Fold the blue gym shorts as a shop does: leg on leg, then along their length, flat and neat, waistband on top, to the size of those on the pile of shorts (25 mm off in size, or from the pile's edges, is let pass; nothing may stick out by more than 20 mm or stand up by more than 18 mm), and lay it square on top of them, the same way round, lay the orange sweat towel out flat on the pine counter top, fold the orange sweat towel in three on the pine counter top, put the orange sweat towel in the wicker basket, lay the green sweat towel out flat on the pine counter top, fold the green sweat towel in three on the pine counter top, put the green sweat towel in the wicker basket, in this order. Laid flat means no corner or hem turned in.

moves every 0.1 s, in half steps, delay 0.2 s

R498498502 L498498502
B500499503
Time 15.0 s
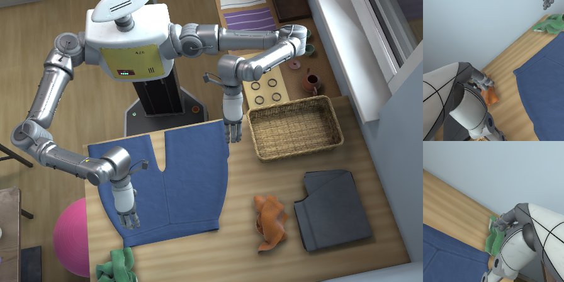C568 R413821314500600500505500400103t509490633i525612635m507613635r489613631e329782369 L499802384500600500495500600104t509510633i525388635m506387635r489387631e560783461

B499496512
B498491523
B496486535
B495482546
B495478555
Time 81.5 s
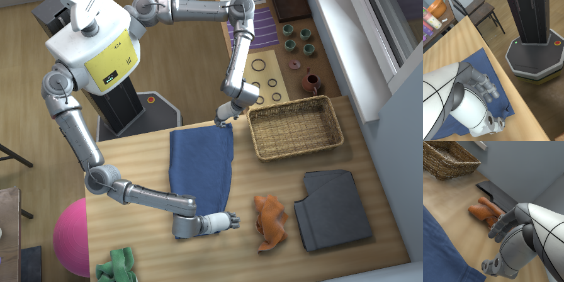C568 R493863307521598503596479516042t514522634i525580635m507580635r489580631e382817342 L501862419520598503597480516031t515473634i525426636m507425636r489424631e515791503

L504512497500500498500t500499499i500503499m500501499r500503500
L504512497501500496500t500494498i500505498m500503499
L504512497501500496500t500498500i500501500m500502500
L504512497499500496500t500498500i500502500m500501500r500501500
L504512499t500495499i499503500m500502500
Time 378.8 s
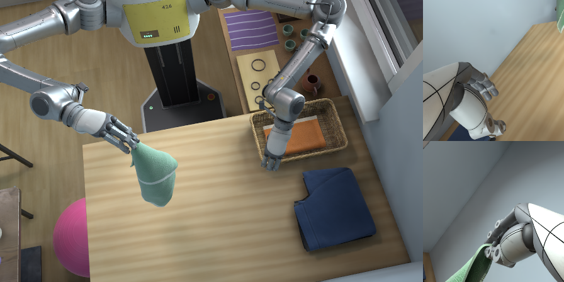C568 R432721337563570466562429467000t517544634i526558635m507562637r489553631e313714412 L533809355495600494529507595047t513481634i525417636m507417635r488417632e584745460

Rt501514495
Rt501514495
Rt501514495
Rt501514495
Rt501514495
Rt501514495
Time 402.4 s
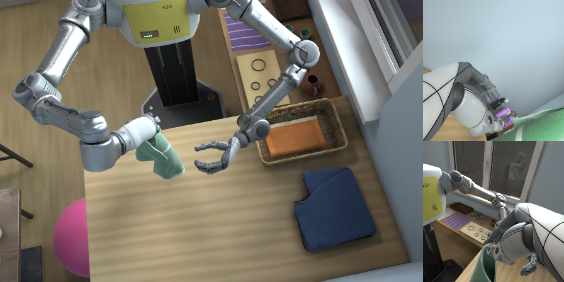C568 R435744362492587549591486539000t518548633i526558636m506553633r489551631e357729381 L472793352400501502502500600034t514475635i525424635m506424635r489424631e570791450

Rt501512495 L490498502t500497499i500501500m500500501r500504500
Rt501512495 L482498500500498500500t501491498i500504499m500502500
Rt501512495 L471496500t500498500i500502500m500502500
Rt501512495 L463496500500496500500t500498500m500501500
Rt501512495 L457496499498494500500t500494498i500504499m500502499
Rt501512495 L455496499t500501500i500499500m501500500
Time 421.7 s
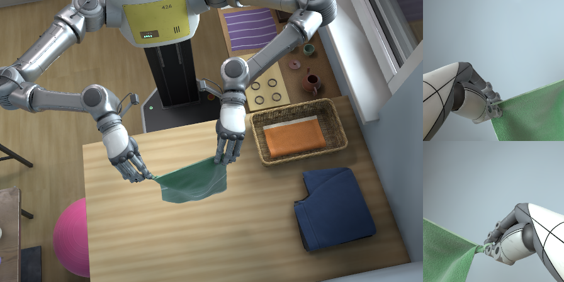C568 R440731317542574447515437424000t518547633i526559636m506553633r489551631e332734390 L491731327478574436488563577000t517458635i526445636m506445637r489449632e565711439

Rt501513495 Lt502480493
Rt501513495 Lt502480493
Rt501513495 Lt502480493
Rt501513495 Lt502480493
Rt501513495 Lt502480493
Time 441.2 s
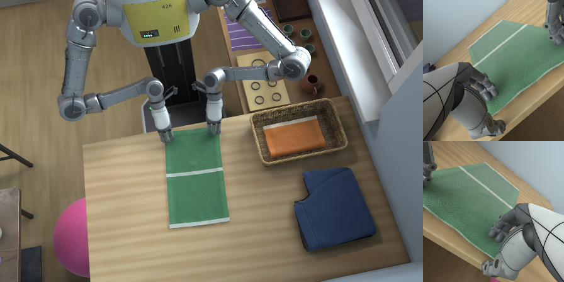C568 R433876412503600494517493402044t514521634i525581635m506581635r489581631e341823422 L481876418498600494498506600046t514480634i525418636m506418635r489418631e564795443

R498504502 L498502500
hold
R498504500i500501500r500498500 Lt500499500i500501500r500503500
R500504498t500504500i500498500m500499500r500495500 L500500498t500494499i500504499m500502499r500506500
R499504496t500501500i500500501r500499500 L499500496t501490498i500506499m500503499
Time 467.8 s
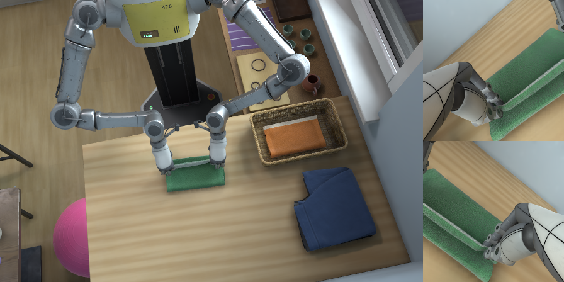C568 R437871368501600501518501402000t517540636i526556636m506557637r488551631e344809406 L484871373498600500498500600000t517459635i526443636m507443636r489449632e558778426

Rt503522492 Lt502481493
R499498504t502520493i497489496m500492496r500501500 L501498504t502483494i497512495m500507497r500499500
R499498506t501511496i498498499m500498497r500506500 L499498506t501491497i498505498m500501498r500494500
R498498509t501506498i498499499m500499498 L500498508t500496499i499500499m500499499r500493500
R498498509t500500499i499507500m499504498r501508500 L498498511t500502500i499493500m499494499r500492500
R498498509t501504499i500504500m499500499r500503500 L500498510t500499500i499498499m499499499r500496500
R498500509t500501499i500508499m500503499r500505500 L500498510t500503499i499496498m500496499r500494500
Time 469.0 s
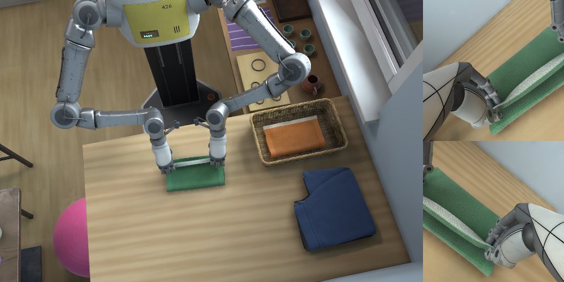C568 R436871371501600501518500402006t517541634i525563634m506562635r488562631e343810407 L484871376498600500498500600009t516462634i525437635m506437635r489436631e559779427

R498498511t499493500i500505501m500506500r500507500 L500498510t499505500i500495500m500494500r500495500
R498498511t499497500i500503500m500503500r500503500 L500498510t500502500i500498500m500497500r500498500
R498498509t499495500i500505500m500505500r500505500 L500498508t499505500i500495500m500495500r500495500
R498498509t500498500i500502500m500502500r500502500 L500498508t500502500i500498500m500499500r500498500e497496496
R498498509t499495500i500505500m500505500r500505500 L500500508t499505500i500495500m500496500r500495500
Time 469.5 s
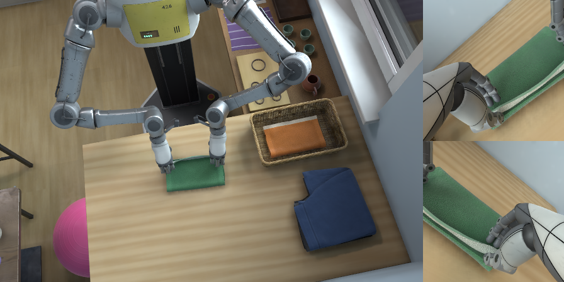C568 R436871373501600501518501402019t516533634i525568635m506568635r488569631e342810407 L484871379498600500498500600019t516467634i525432635m506431635r489431631e559779428

R498500511t500497500i500503500m500502500r500503500 L498500511t500502500i500498500m500498500r500498500
R498500511t499494500i500505500m500505500r500505500 L498500511t499505500i500495500m500495500r500495500
R498496509498500500500t499493500i500507500m500507500r500507500 L500496508t499507500i500493500m500493500r500493500
R499492504496500499500t498490500i500510500m500510500r500510500 L499490506498500500500t498510500i500490500m500490500r500490500
R498486502496500499500t498489500i500511500m500511500r500511500 L499484504496500501500t498511500i500489500m500489500r500489500
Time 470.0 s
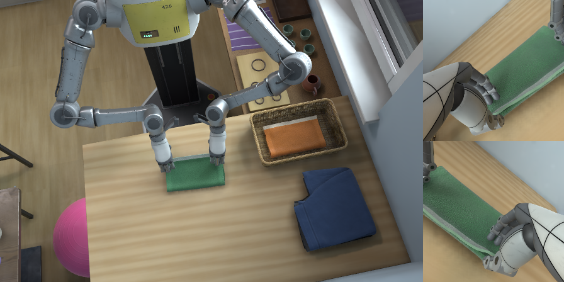C568 R435871375501600501518500402030t515527634i525574635m506574635r488575631e342811408 L484871381498600500498500600030t515472634i525426635m506426635r489426631e559779428

R498480502494500499500t498489500i500511500m500511500r500511500 L498480502494500499500t498511500i500489500m500489500r500489500
R499476504491500498500 L500476502492500500500
R499474504489500498500 L499474504490500500500
R498478502492500500500 L499476504490500500500
R500484502494500499500e501492494 L500484502e502494498
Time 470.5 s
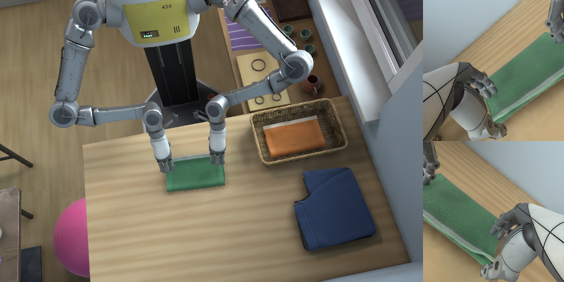C568 R435867375503600494518494402060t512513634i525589635m507589635r488590631e341811409 L484867381498600494498505600059t512487634i525411635m506411635r489410631e561778430

R500490502 L500490500496500501500
L498494500498500500500
hold
hold
hold
R498500509 L500502508
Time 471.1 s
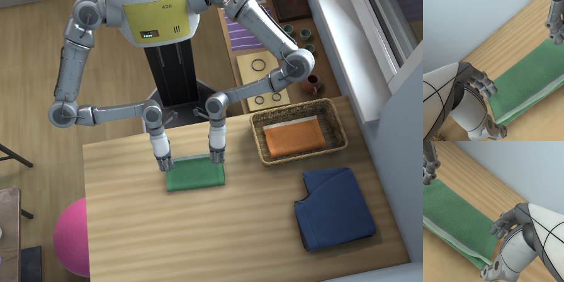C568 R435864375503600491518490402061t512512634i525589635m507590635r488590631e340810408 L484864381498599490498510599061t512488634i525411635m506411635r489410631e562778431

R499502515 L499504515502498500500
R498506519502502500500 L500506518
R498508521504502499500 L498508521502498502500
R499512523504502499500 L499512523504498501500
R499514523504502499500 L499514523
R496516521504502501500 L496514521504498499500
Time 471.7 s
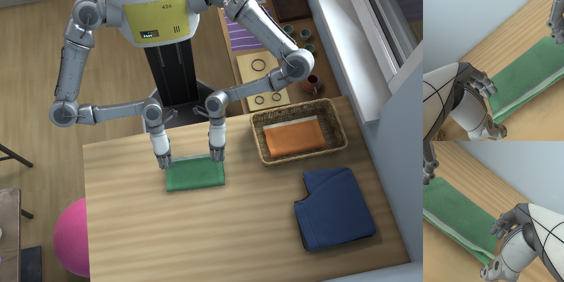C568 R435866379503600492517492402061t512512634i525590635m507590635r488590631e340812410 L484866385498600492496508600061t512488634i525411635m506411635r489410631e562780432

R496516521504502501500 L496516521504498501500e496508499
R496518519 L496518519
R497518517 L497518517
R497518515 L497518515
R497518513e499504504 L497518513
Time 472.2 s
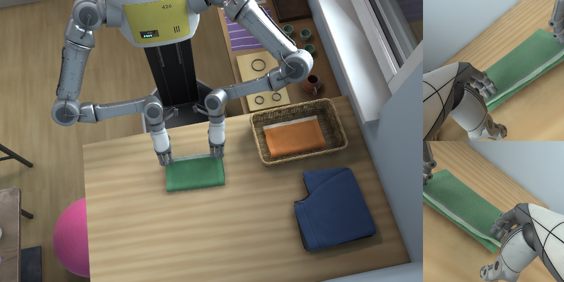C568 R434870384503600495515495401061t512512634i525590635m507590635r488590631e340815413 L483870390497600495495505600061t512488634i525411635m506411635r489410631e562784433

R496516511 L498516511
R498512509 L498514509
R499508506m500499500
Lm500499500
R498506502
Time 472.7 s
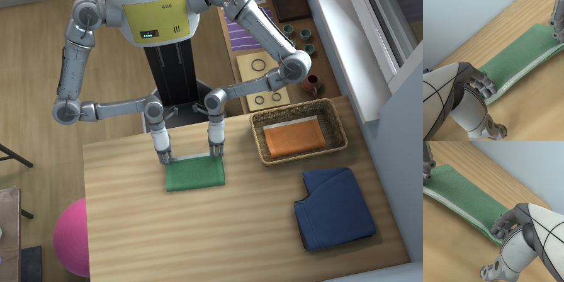C568 R434874387503600495515494401061t512512634i525590635m506591635r488590631e340817415 L483874392497600495495505600061t512488634i525411635m506411635r489410631e561787434

Ri500500501 L500500502
Rm500499501
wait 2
L500502500
Ri500501500 Lm500499501
R498504502
Rm500499501 L500502502m500499501
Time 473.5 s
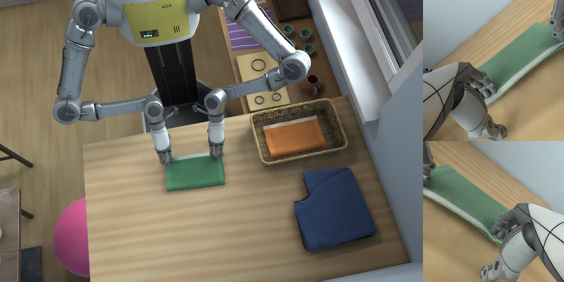C568 R434874387503600494515494401061t512512634i525589636m506590635r488590631e340817415 L483875393497600495495505600061t512488634i525410635m506410635r489410631e561787435

hold
hold
Ri500501499
L500504500i500499501
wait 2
L500502502
R500500502
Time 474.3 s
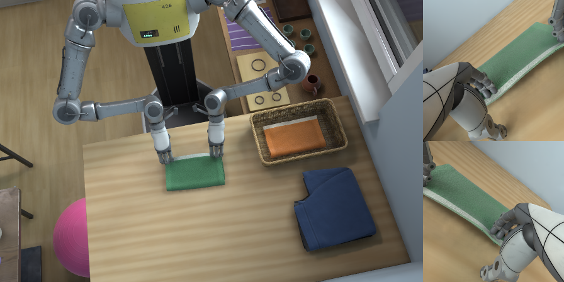C568 R434874387503600495515494401062t512512634i525590635m506590636r488590631e340817415 L483875392497600494495506600061t512488634i525411636m506411635r489410631e561788435

R500496502i500500501 L500498502i500499499
R500488502m500499499 L500490502
R498482500i500499501 L500484502
R498478500 L498478500m500499500
R500476500498500498500 L498474498498500498500
R502474498496498499500m500501500 L500474498496502499500i500501500m500500499
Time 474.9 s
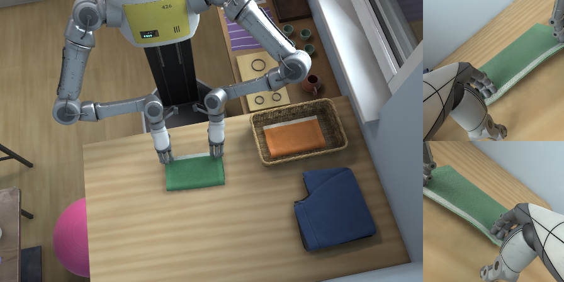C568 R434873387503600495515495401061t512512634i525590636m506589635r488590631e340816415 L483873393497600495495505600062t512488634i525410635m507410636r489410631e562787435

R501474494494498499500 L501476496494502499500e503484495
R502476489494498499500 L502478491494502499500m500501500
R502480489496498499500 L502480489496502499500
R500484490496498499500 L500484490496502499500
R499490494 L499488494
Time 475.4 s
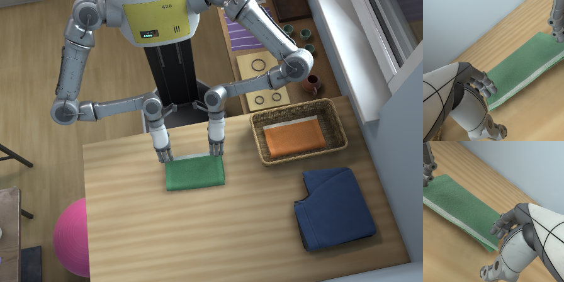C568 R434866385504600492516491402061t512512634i525589636m506590635r488590631e339815413 L483867391498600491496509600061t512488634i525410635m506410635r489410631e563783434

Re500492492 L500494498
hold
hold
hold
hold
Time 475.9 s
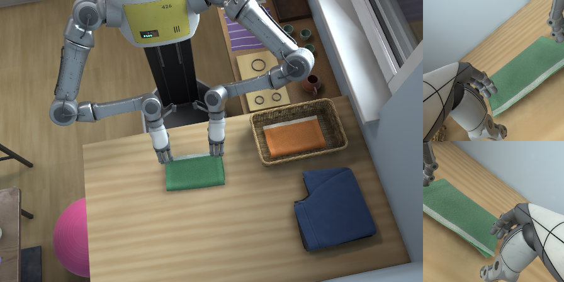C568 R434864384504599490517489402061t512512634i525589636m506590635r488590631e339813412 L483865389498599489497511599061t512488634i525410635m506410636r489410631e563782434

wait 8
R502504498 L500502498498500498500
R501508494498498500500 L501506494
R503512493 L500510490498500500500
R502514491498500498500 L502512489496500501500
R500516492496500499500 L502514489
R501516494496500499500 L500514492496500499500
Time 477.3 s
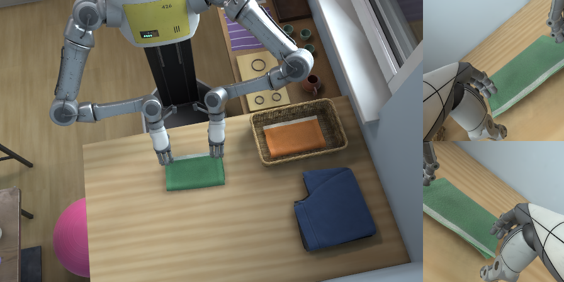C568 R435867382504599489518488402061t512512634i525589636m506590635r488590631e340814412 L484867387498599488497512599061t512488634i525410635m506410636r489410631e563784434

R501520496 L501516494
R501520496498500498500 L501518496
R501518496 L499516496498500500500e493508497
R500518498 L500516498e491508496
R500516500 L500514500
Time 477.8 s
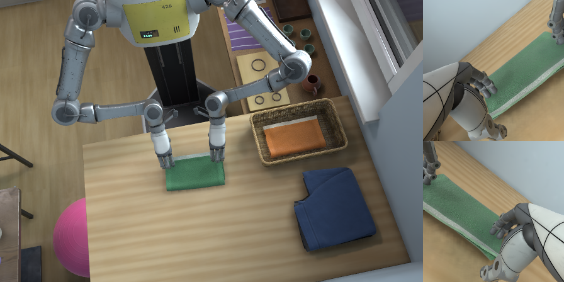C568 R435871380505599487518486403061t512512634i525589636m506590635r488590631e340815413 L484871385499599486497514599061t512488634i525410635m506410636r489410631e562786434

R500512500 L500510500
L500504500
hold
Ri500500499
hold
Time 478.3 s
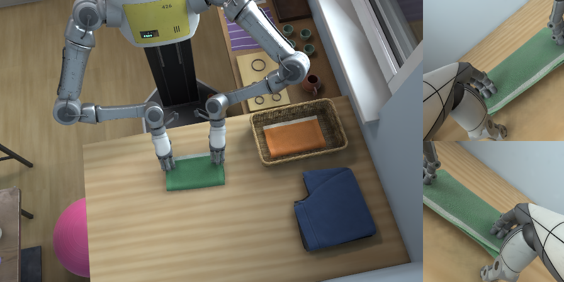C568 R435875379505599486518485403061t512512634i525589635m506589635r488590631e340816414 L484875384499599485497515599061t512488634i525411635m506411636r489410631e561788434

R498500502
R498502502 L498500502
R500504502
R500506500
Rm500501501 L500502500m500499499
R498504502 L500502500
Rt500502500i500498500m500499500r500498500 Lt500499500i500502500m500502500r500502500
R500502498t500503500r500495500 L500500498t500498499m500501500r500504500
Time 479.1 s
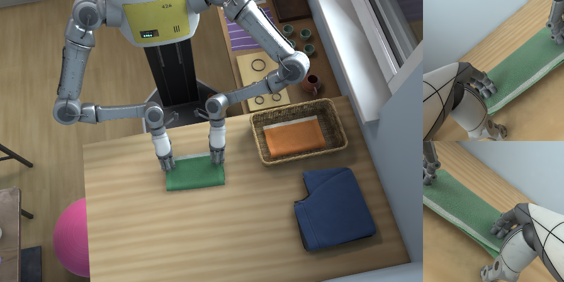C568 R435875379505599487518486403061t512512634i525589635m506589635r488590631e341816414 L484875384499599485497515599061t512488634i525411635m506410635r489410631e560788434

Rt500508499i500495500m500498499r500494500 Lt500493499i500504500m500502500r500506500
R501502496t501514499i500493500m500496500r500495500 L499500496t501487499i500507500m500503500r500505500
R501502496t501513499i500493500m500496500r500496500 L499498496t501488499i500508500m500504500r500504500
R501500496t501514499i499490500m500494500r500496500 L499498496t501486498i499510499m500506500r500504500
R500500498t500508499m500495500r500495500 L499498496t499503501i500501500m500501501r500502500
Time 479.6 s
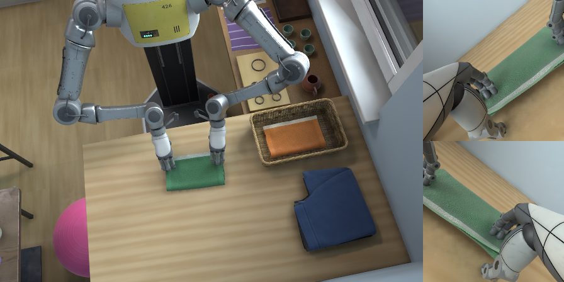C568 R436875378505599486518486403051t513519633i525586635m506587635r488585631e341816414 L484875383499599485497515599052t513482634i525414635m506413635r489415631e560788434

R500500498t499494501i500500501m500500501r500499500 L499500496t499505501i500500501m500503500
R500500498t499493501i501500500m500498501r500498500 L500500498t499502501i500501500m500500501r500503500
R499502496t499496501i501499500m500501501r500498500 L499500496t500492499i500505500m500502500r500505500
R501502494t500505500i500496499m500499500r500495500 L501500496t500498500i500503500m500502500r500503500
Rt500500501i500499500m500499500r500499500 L499500496t500500501i500503500m500505500r500503500
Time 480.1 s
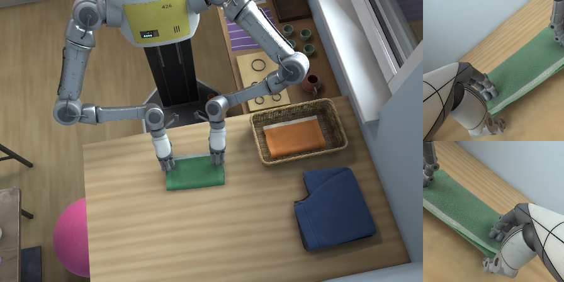C568 R436875377505599486518485403040t514524634i525579635m506581635r488580631e341816414 L484875382499599485497515599041t514477634i525421635m506418635r489420632e560788434

R499502496t500502500i500497500m500496500r500497500 L499500496t500501501i500503500r500503500
R499500496r500498500 L499500496t500498500i500503500m500504500
R499500496t501503500i500496501m500497501r500496500 L499500496t501496500i500503500m500504500r500504500
R501502496t500503500m500496500r500497500 L499500496i500503500m500504500
R501502496t501503500i500496500r500496500 L499500496t501496500i500503500m500504500r500504500
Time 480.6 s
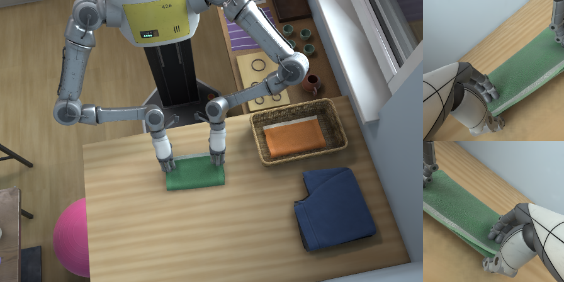C568 R436875376505599486518485403033t515526634i525575635m506577635r488576631e341816414 L484875381499599485497515599033t515474634i525426635m506423635r489425631e560788433

R499502496t501504500m500496501r500496500 L499500496i500503500m500504500r500503500
R499502496i500497500r500496500 L499500496t501496500i500504500m500504500r500504500
R499502496t501504500i500497500m500497501r500497500 L501502496t501496500m500504500
R499502496t501504500i500496500m500496500r500496500 L501502496t501496500i500504500m500504500r500504500
R499504496t501504500m500495500 L499500496t501496500m500504500r500504500
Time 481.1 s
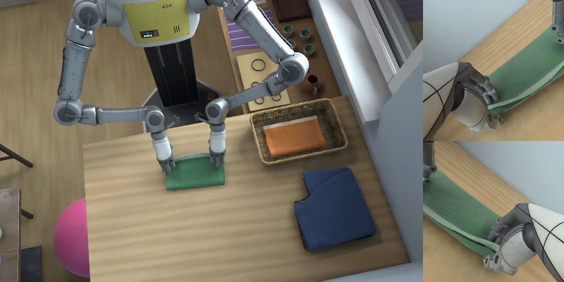C568 R436875374505599486518485403022t515531634i524568635m506571635r489569631e342816413 L484875379499599485497515599022t515469634i525431635m506429635r489430631e559788433

R501504496t501504500i500496500r500496500 L499500496t501495500i500504500m500504500r500505500
R499502496t501505500m500496500r500497500 L501502496t501494500i500504500m500504500
R499504496t501505500i500496500m500496500r500496500 L501502494t501493499i500505500m500505500r500504500
R499504496t501506500i500496500m500496500r500496500 Lt501497499i500505500r500503500
R499504496t500502499i500495500m500496500r500496500 L499500496i500505500m500504500r500504500
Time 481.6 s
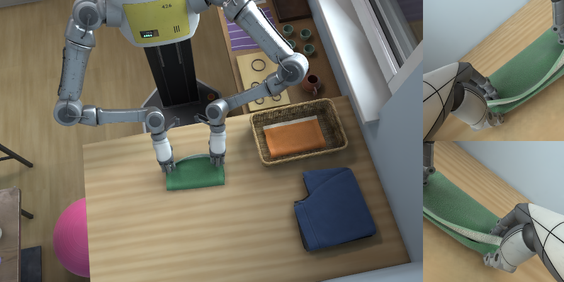C568 R437875373505599486518485403015t516533635i525564635m506566635r489565631e342815413 L484875378499599485497515599018t515468635i525435635m506433635r489436632e559788433

R499504496i500495500m500495500r500495500 L501502496i500506500m500505500r500506500
R499504496i500494500r500495500 L501502496i500506499
Rt501504499i500494499m500495500r500495500 Li500506499m500504500r500506500
R498504500t501504499i500493499m500495500r500495500 Li500506499m500505500r500506500
Ri500493498m500495500r500495500 L500504502m500505500
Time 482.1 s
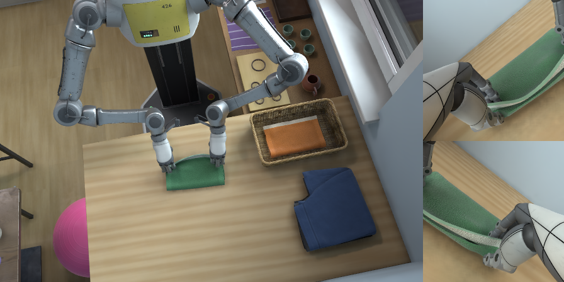C568 R437875372505599486518485403012t515531635i525558636m506561635r489557631e342815412 L484875376499599485497515599011t515468635i525443636m506439635r489443632e559787432

R498504502t501508498i499497498m500499499 Li500503500m500505500
Rt502516496i498494497m500497498 Lt501494499i499501500m500501500r500502499
Rt503522494i497491496m500495497 Lt502487497i498505498m500503498
Rt502522494 Lt502480495i498508497m499505497
Rt502520494 Lt503476493i497511496m499507497
